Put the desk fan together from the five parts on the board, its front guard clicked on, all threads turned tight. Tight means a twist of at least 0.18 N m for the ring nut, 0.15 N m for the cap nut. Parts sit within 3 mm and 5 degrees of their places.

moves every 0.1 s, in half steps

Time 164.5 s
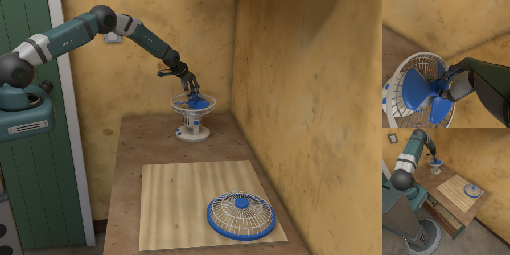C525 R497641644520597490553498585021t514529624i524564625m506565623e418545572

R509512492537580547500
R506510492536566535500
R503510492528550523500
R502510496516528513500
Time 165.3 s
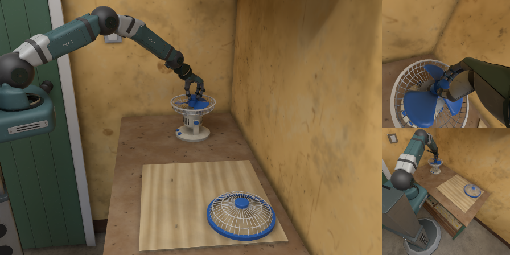C525 R497641643494599512587499550020t516530624i525565626m506565623e419545570

R498500504485476492500t499499500i500501500m500501500
R497494503489484493500
R495494504482466482500t499498500i500502500m500503500
R492496507472438464500t499498500i500502500m500503500
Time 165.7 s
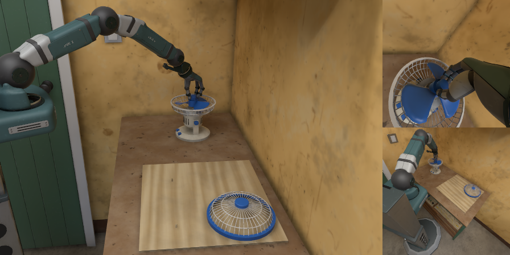C525 R497641643502600500575499566025t516527624i525567626m506567624e419545571

R488498508460418450500t499498500i500502500
R487502503456412443500t499500500i499497499m500498501
R489502502459418446500t499500500m500498501
R490500501468438456500m500497501
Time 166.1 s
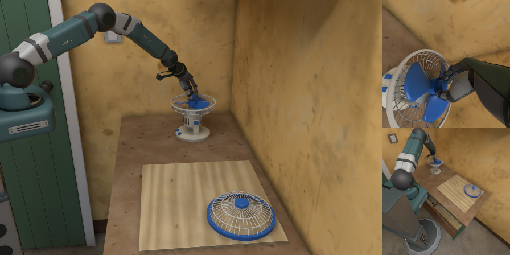C525 R497640643543589485526503596027t516526624i524568626m506568625e416542572

R497500500497490490500t500502500i499498500m500501501
R506500498528542523500t500507498i499497499m500499499
R512500495550576546500t500507499
R512500492560588554500t501507499i500496499m500497499
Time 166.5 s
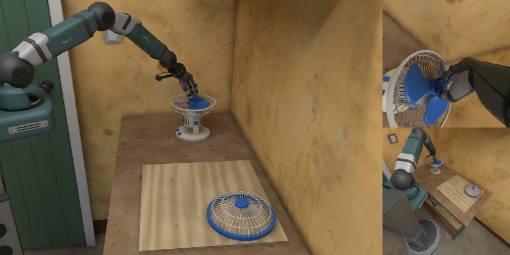C525 R497640643533594490542494591024t515528624i524566625m506568625e416542572

R512498492561590556500t501507499i499495499
R511500491562592555500t502508498i499494499m500496499
R510502487564592553500
R507502486563590552500t503507498i499496499m500497499
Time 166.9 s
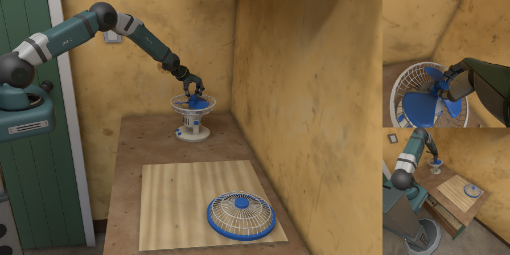C525 R497641643499597524590490542023t513529624i524566625m506567625e418542569

R505500488556580547500t501502500i500498500m500499500
R502498487547566539500t501498500i500501500m500501500
R502498490528540523500t500497500i500503500m500504500
Rm500503500
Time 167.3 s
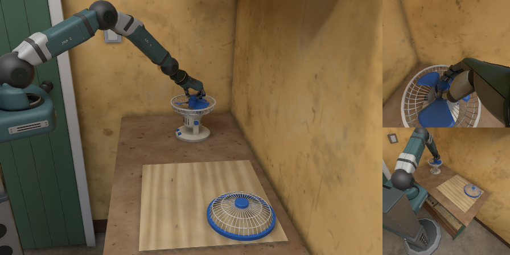C525 R497640642493582556599510497026t513527624i525567626m506569625e419540568

Rt500498500
Rt501498500i500502500m500499500
R500500500496496498500m500499500
R502498506473472497500
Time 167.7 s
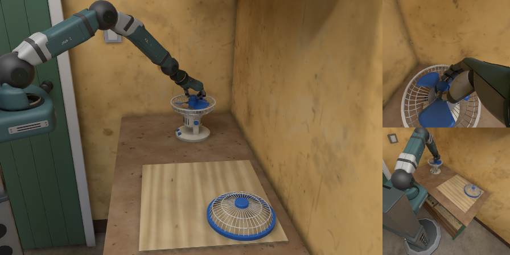C525 R498640642493582556599511497030t514524624i524570625m506570625e419540568

R503498513447444493500t501499501
R503498516436422484500
R498500513437408475500i499500500
R495498510446402465500
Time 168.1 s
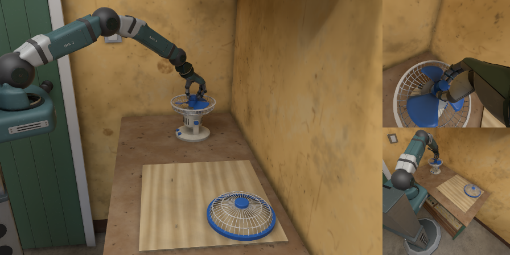C525 R498641643484597520594508534031t514523625i524570626m506570625e420547570

R491498508454400455500
R488500508462400443500
R485502505467404434500
R484504500474418430500
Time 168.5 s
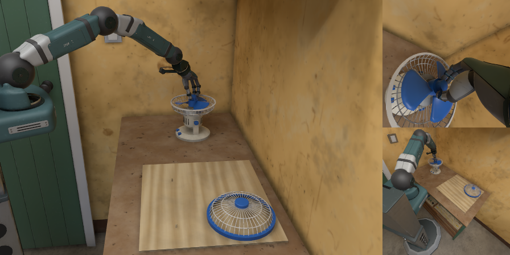C525 R497640643526596486544502590031t515523625i523570626m506570625e417545572

R485504497482436433500t500507500i500494500m500495501
R490502498491462455500i500488500m500489501
Rt500507500i500492500m500490500
Rt501505499i500497499m500498499
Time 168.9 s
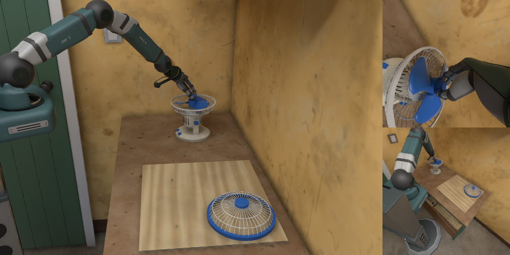C525 R496640644558581491515500599024t515526625i524565627m506565627e415540572

Rt501515495i499495497m500496496
Rt502523492i498491496m500492495
Rt502524492i498488496m500489495
R500504500
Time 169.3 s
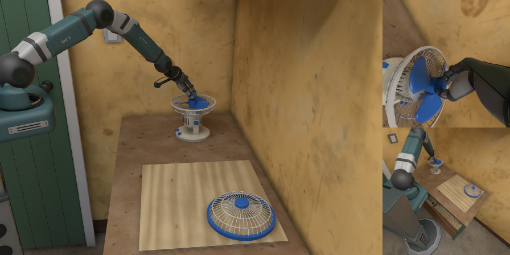C525 R496640643558581491516500599022t516529624i524566625m507566625e415540572

R500506500t501522493
R500510500500502503500
R501514502502506509500
R506514500505522527500
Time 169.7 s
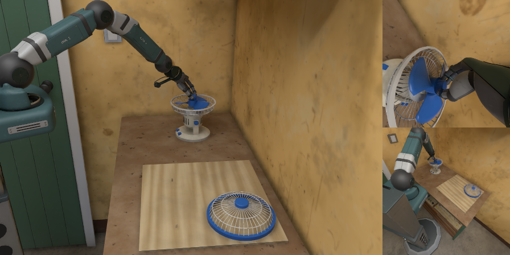C525 R496641643555583491519499598022t515528624i523566625m507566625e415541572

R508512501512542548500
R513512500521562558500
R513510497528574560500t505523493
R513510494536580554500
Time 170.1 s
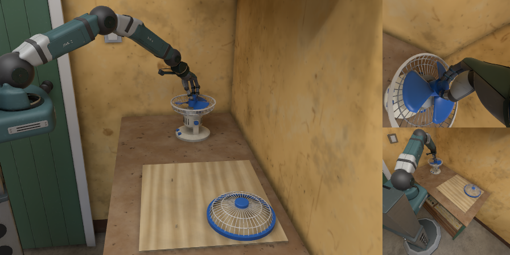C525 R497641644514599491559499581020t508529624i524563625m507566625e418545572

R511510491539580546500t510523493i498492498m499489496
R508508491536568535500
R506510492528550523500t513522493
R503510495516528513500
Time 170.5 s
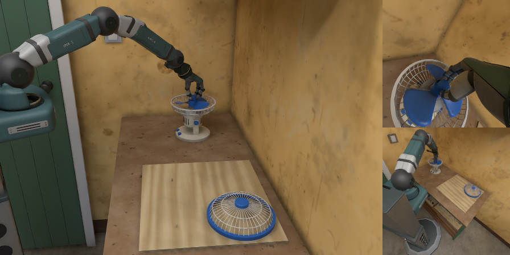C525 R497641643494599511586499552019t507531623i524564625m507566625e419546570

R502510496507512505500t515522493i498490497m499488496
hold
Rt516521493
hold
Rt517521493
R502508499498500501500t513516495i498492497m499491497
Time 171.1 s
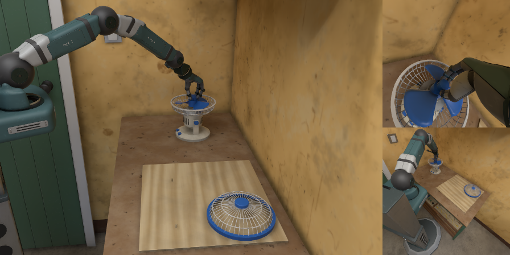C525 R497641643493599514588499548019t508531623i525564625m507566625e419545570

R500506500492488497500t505506499i499497499m499497499
R500504503485476492500t499499500i500501500m500501500
R500498503488480492500t499497500i500503500m500503500
R500492500493490495500t500495500i500505500m501505500
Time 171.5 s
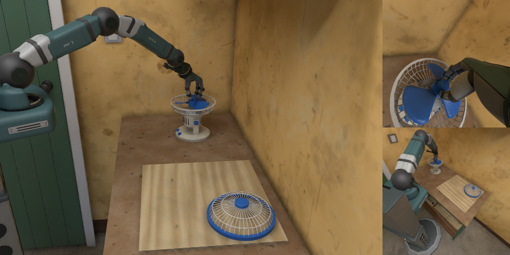C525 R497641643497600505581500558023t508529623i525566625m507568625e419546571

Rt504493500i499506500m500506500
R500494500t506494501i499504500m500502500
Rt505497501
Rt503499501
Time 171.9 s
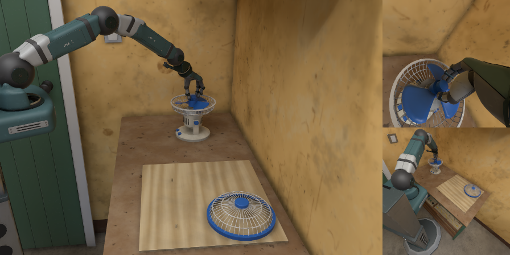C525 R497640643497600505581499559035t513522624i524572625m507572625e419545571

Rt502500500
hold
R500500500496494498500t501502500
R497500503485470486500t501506500i500498500m499498500
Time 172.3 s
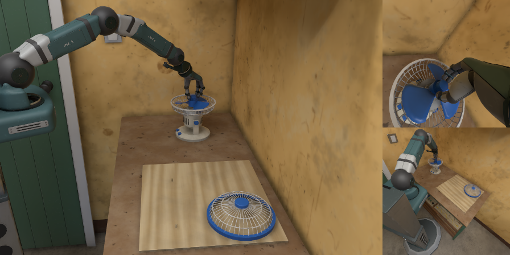C525 R497640643498600502578500562033t515523624i524572625m507571625e419545571

R493500504472444471500t501500500i501500500m499500500
R489502502464424455500t501505499i500497500m500497500
R489502502465418443500t500505500i500494500m500495500
R487504500471424438500t500510500i500488500m500489500
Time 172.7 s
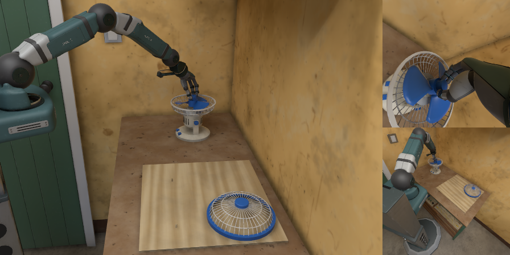C525 R497640643535593487537499593025t516528624i524568626m506568625e417543572

R489504499478440440500t500502500i500499500m500499500
R492504497487464461500t500510497i499497498m500498498
Rt500518493i498494497m500494496
R500504500t500518493i498491497m500491496
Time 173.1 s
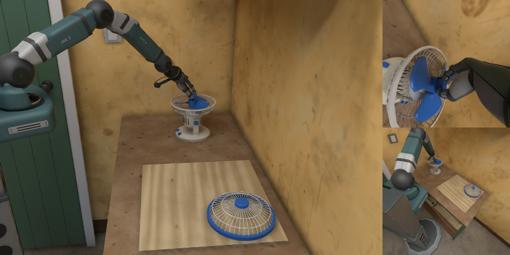C525 R496640643558581491516500599022t517530624i524567625m506568625e415540572

R500506500t500519494i498489497m500488496
R501510502500502503500
R501512502502506509500
R506512500506522526500
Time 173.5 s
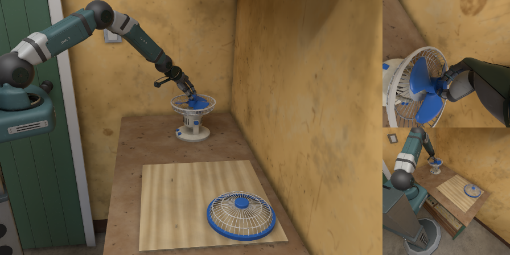C525 R496641643554583490519499598022t516529624i523565625m506566625e415541572

R510512499512542548500
R513510500521562558500
R515510495528576560500t504522493i499493498m499491497
R513510491535582557500
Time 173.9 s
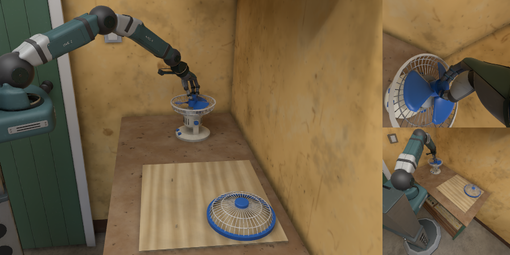C525 R497641644514599491559499581021t510529624i524563624m506567624e418545572

R512510490537580547500
R511508488534568534500t510521493i499495499
R507508489528550523500
R505508493516530513500t513519494i498492498m500490496
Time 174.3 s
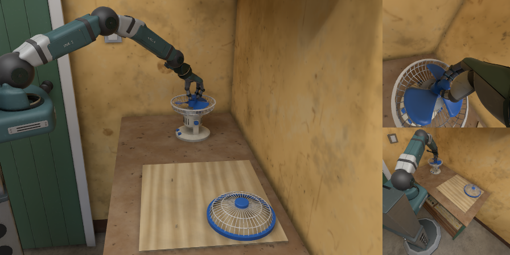C525 R497642643493599512587500550019t508532622i524565625m506567624e419546571

hold
Rt515518494i498491497
hold
R502508496501504502500t516519494m499489497
hold
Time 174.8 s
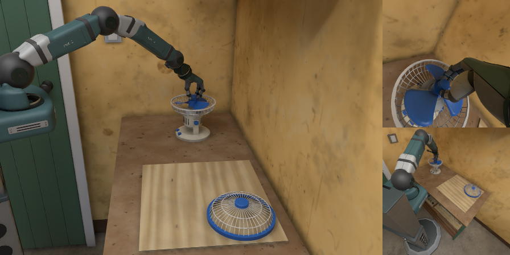C525 R497642643493599514588500548019t508532623i525565625m507567624e419545570

Rt517519494
R502508499498500501500t513515496i498493498m499492498
R500506500492488497500t505505499i499498499m500497499
R500502500485476492500t500499500i500501500m500501500
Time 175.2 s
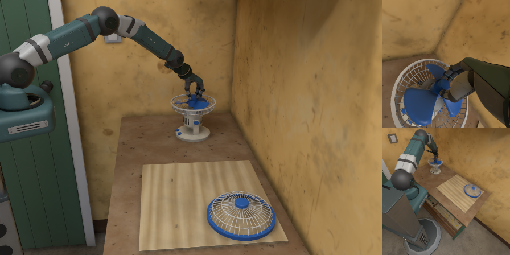C525 R497642643495599509585500553020t509531623i525566625m507567624e419545570

R500496500486480493500t500497500i500503500m500503500
R500490500492490497500t500496500i500504500m500504500
Rt500497500
R500494500m500501500
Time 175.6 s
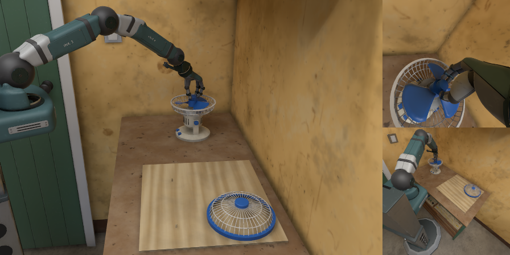C525 R497640643497600504580500559028t508527623i525570625m507571624e419545571

R500498500500500500500m500499500
Rt501497500
R500500500t504497501m500500501
Rt505496501i499501500
R500498500t505498501
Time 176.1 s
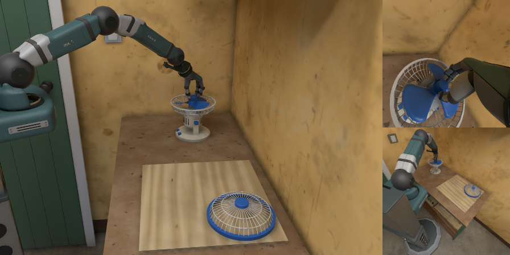C525 R497640643497600504580500560031t512524623i524570625m507571625e419545571

R500480500
R502460496t502499501
R506444476500504500500m500501500
R513442447500508500500t501493501i500506501m500507500
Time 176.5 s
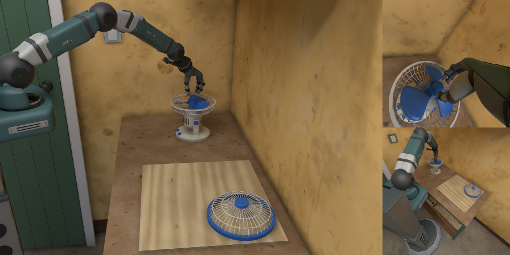C525 R498633641497600504581500559033t515522624i524571625m507571625e418541569

R523466407500512500500t500490500i500510501m500510500
R531498376499516498500i500509500
R535520359497520500500
R537522358498520501500
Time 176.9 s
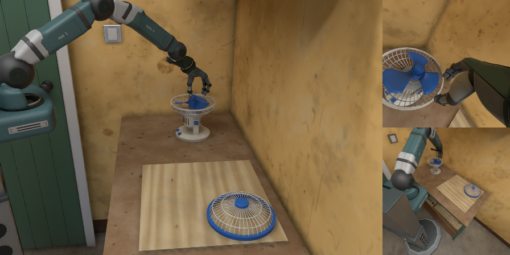C525 R503631619498600504587500550052t515513624i524581625m507581625e419531559

R537522355497522500500
R535522357497522500500
R537522355497522500500
R537522355497522500500
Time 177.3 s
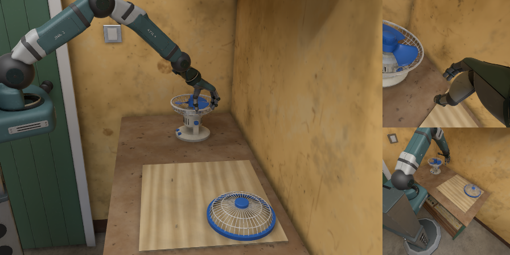C525 R510635590498600503593500536053t515513624i524581625m507581625e422527547

R538522354499524498500
R537520355499524498500
R537522355497524500500
R537522355497522500500
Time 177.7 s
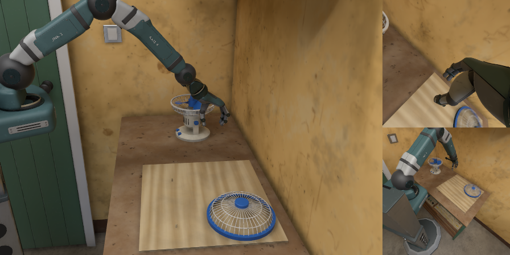C525 R517640562499600503598500520053t515513624i524581625m507581625e427527536

R538522354497524500500
R537520355497524500500
R535520354497522500500
R534522355497522500500
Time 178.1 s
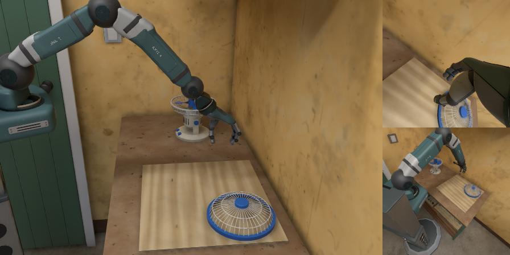C525 R524644533499600502600500504053t515513624i524581625m507581625e431532523

R535522357499522498500
R534522355499522498500
R534522355497522500500
R534524361497520500500
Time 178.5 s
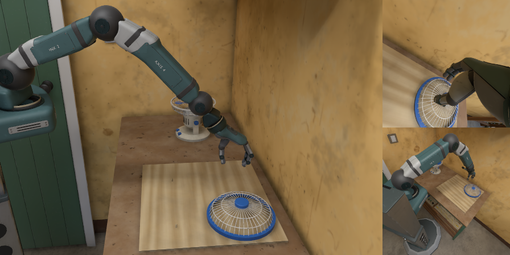C525 R531649504500600501599500488053t515513624i524581625m507581625e435539510

R527534384497516500500
R519544415499512498500
R511542454
R503532482
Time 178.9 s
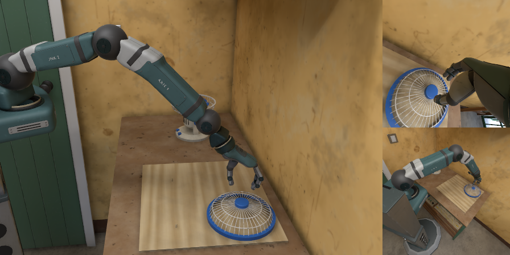C525 R536656487500600501598500479053t515513624i524581625m507581625e438550502

R500518497
hold
hold
hold
hold
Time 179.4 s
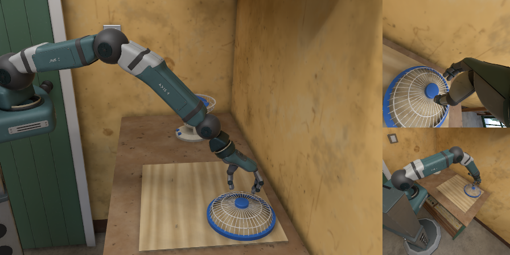C525 R536659485500600500598500479053t515513624i524581625m507581625e438552502

R501520502
R501542502
R500550503
R500544503
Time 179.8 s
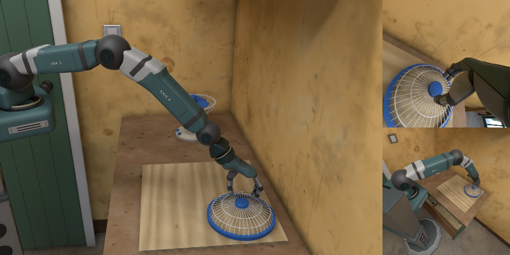C525 R536665486500600500598500479053t515513624i524581625m507581625e440557502

R501538502500498500500
R500534500
R500522500
R500508500500500500500
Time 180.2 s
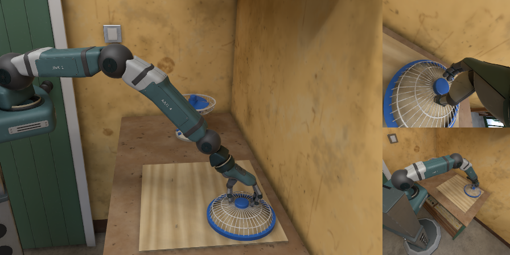C525 R536672486500600500598500480053t515513624i524581625m507581625e441563502

hold
Rt500506500i500495500m500495500
hold
Rt500506500i500495500m500495500
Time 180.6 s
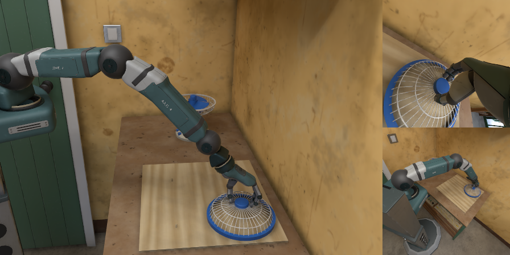C525 R536672486500600500598500480046t515516624i524578625m507577625e441563502

Rt500504500i500495500m500495500
Rt500504500i500495500m500495500
Rt500499500i500495500m500495500
Rt501504499i500499500m500498499
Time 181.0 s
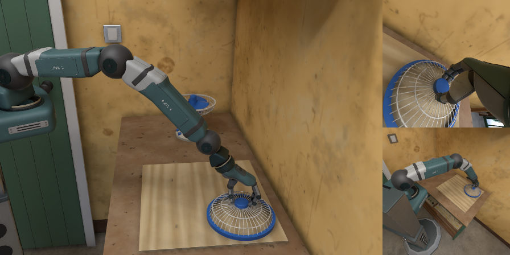C525 R536672486500600500598500480040t515517625i524573625m507573626e441563502

Rt501516497i499494499m499493498
Rt502527493i499490498m499489496
Rt503529492i499487497m499487496
Rt503529492i499485497m500485496
Rm500485495
hold
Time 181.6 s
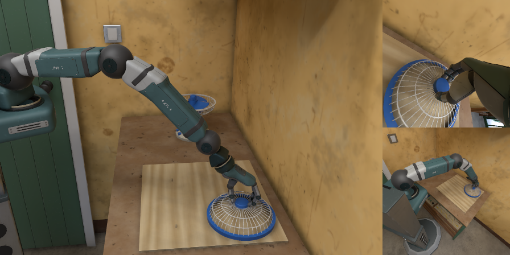C525 R536672486500600500598500480036t515521624i525572625m506572625e441563502

hold
R500492500
R500482500
R500464500
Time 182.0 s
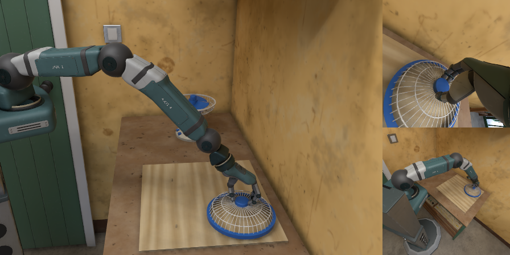C525 R536670486499600500598500480036t515521624i525572626m506572625e441562502

R500446500
R501420502
R500406506
R494402524500496500500
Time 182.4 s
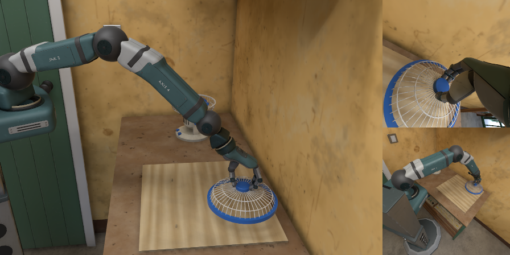C525 R536654487500600500598500480036t515521624i525572626m506572625e438550503

R486410549500492500500
R478428585500488500500
R471446614501482502500
R467458631501480502500
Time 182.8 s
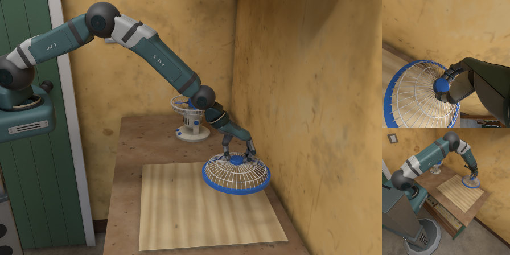C525 R531640505500600500600500490036t515521624i525572626m506572625e433535510

R467462636500478500500
R467462636500478500500
R466462639501476502500
R467462636501476502500
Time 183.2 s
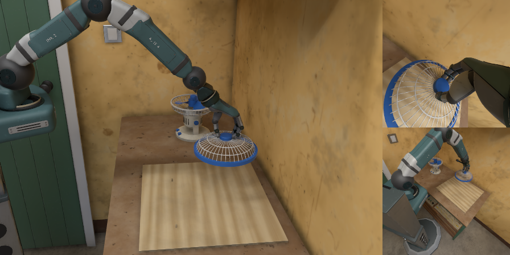C525 R525633529500600500600500504036t515521624i525572626m506572625e428526521

R467464636501476502500
R465464638501476502500
R465464641501476502500
R466462639500476500500
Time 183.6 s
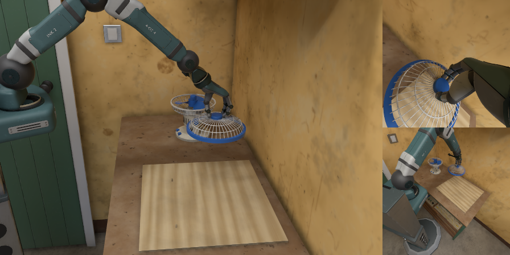C525 R518625559500600500597500523036t515521624i525572626m506572625e422521532

R465466638500476500500
R464470639500476500500
R465474641501476502500i497485496m500487496
R465480641501478502500
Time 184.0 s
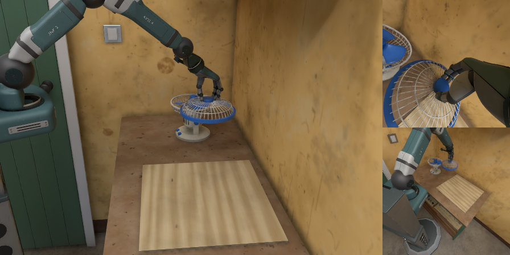C525 R511619587499600499592501539036t515521624i524572625m507572625e418519542

R465484641502478499500
R462488640502476499500
R462490640500476500500
R462492640500478500500
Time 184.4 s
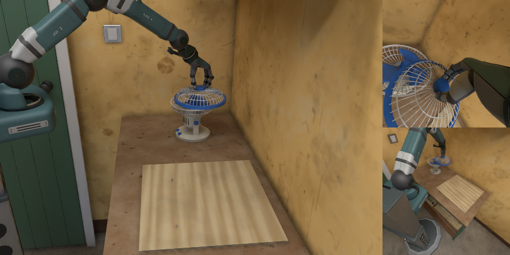C525 R504617615500600499584501554036t515521624i524572625m507572625e416523554

R464492639502480499500
R464500633502480499500
R466512621500482500500
R477528580
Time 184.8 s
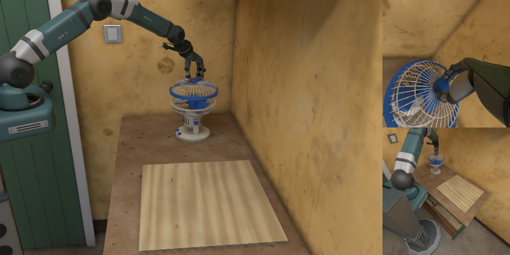C525 R498618641500600499576501565036t515521624i524572625m507572625e415532565

R489538536503496500500
R497534508
R500526500
R500514500
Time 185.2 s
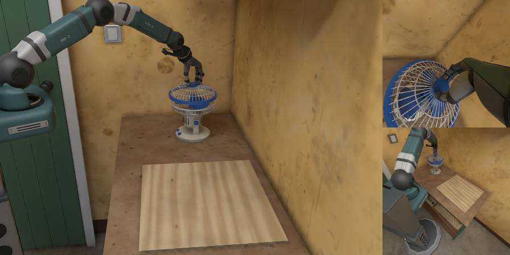C525 R497625643500600500576500565036t515521624i524572625m507572625e416537569

R500506500500500500500
hold
hold
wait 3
R502502499
